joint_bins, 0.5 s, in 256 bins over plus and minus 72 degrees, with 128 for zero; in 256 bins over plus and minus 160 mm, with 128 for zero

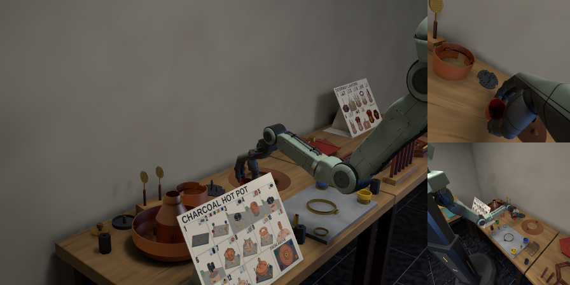R joints 46 26 77 -3 -66 4, 557 -486 95, 0 -1 -100, 64 -77 1, 48, tips 20 21 148, 31 89 150, 8 88 150, -14 49 72. Torso joints 654. Base. Camera 535 1250 872, 9 -94 -34, -99 -10 2

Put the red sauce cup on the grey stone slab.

138 102 173 149 107 95 73 127 129 128 128 128 128 128 128 128 128 129 126 128 128 128 128
